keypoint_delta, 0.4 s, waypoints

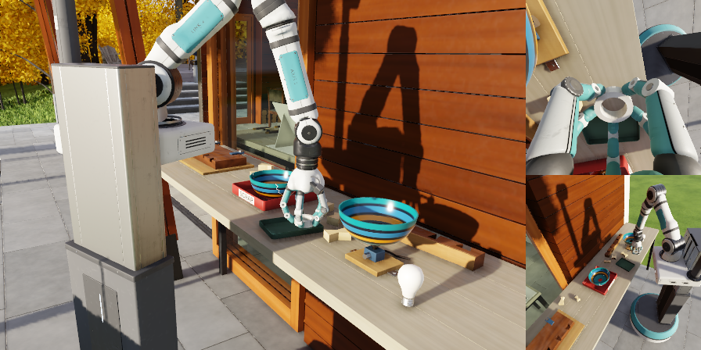R 121 447 1095, 0 100 0, -76 0 65, 51, tips 0 -33 146, 32 -11 146, 20 28 146, -20 27 146, -32 -11 146. Base. Camera 547, 0 28 96, 100 -1 0

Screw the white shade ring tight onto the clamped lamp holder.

R563410475491501517505500485t500510496i484505493m491486493r509487494l516505493 B500500500
